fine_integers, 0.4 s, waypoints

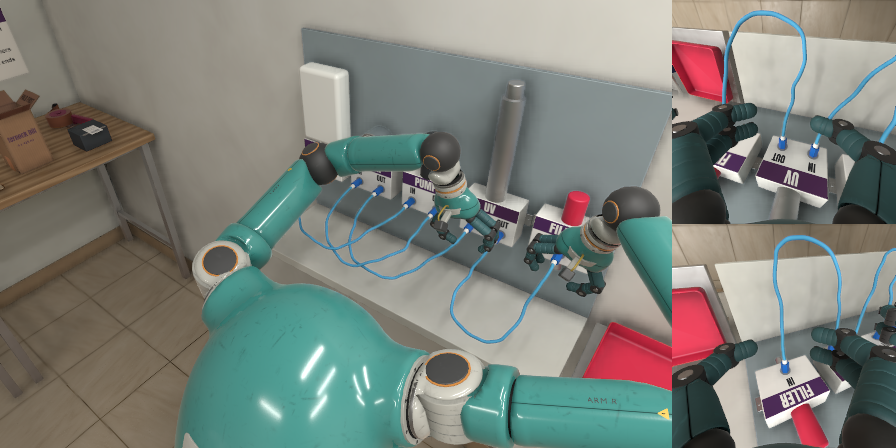R 418 -283 261, 23 33 -91, 3 94 35, 54, tips 0 -36 134, 12 35 135, -12 35 135. L 427 -112 258, 20 -27 -94, 7 96 -26, 54, tips 0 36 135, 12 -35 136, -12 -35 136. Base. Camera -338 -351 902, 63 48 -60, 58 -82 -5
41839,-28317,26102,1078,28690,5119,5440,0,-3627,13402,1152,3535,13535,-1152,3513,13548,42746,-11177,25805,630,29035,-3915,5429,0,3625,13453,1151,-3497,13554,-1152,-3532,13553,0,0,0

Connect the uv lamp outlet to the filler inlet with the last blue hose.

41203,-28377,26401,1067,28757,5142,5537,0,-3753,13424,1152,3568,13542,-1151,3546,13555,42115,-11050,26127,642,29100,-3891,5448,0,3635,13433,1151,-3530,13561,-1152,-3532,13567,15,-1,2
